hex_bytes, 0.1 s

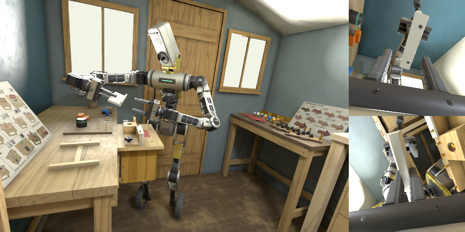R -308 156 892, 93 34 12, -35 93 14, 11. L -193 189 905, -98 -20 -3, 20 -96 -20, 52. Base. Camera 1251, 2 25 97, 100 -10 0

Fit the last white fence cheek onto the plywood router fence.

800800800800800800FFF80181284F76C84D82B87C800800800
